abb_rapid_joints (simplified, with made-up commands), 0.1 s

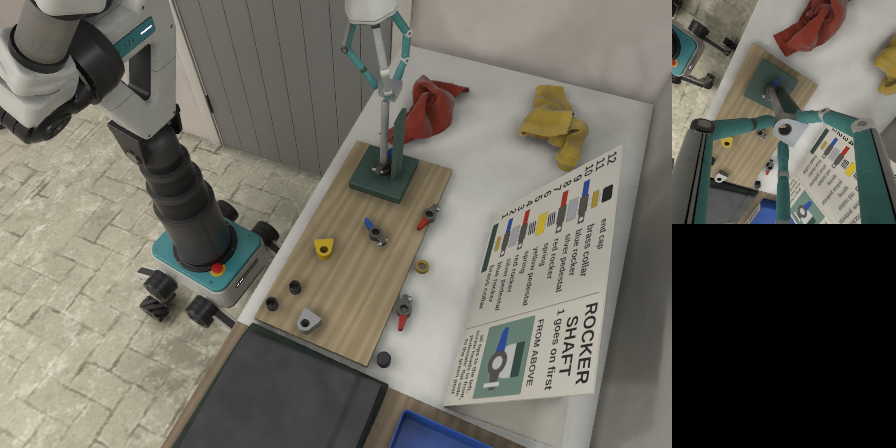R joints 149 -7 -113 94 135 -64 74, 497 202 278, 19 3 -98, 97 14 19, 34, tips 0 -20 197, 23 12 198, -21 11 199. Torso joints 280. Camera 843 -463 937, -33 45 -83, 85 53 -5
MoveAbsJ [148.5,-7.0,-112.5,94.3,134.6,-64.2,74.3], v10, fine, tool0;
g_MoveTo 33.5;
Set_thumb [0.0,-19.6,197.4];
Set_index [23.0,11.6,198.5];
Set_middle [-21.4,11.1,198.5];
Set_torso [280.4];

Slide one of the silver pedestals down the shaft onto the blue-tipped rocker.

MoveAbsJ [148.7,-7.3,-113.0,95.0,134.2,-63.4,75.4], v30, fine, tool0;
g_MoveTo 19.0;
Set_thumb [0.0,-13.4,195.3];
Set_index [5.1,6.1,193.4];
Set_middle [-3.7,6.5,193.5];
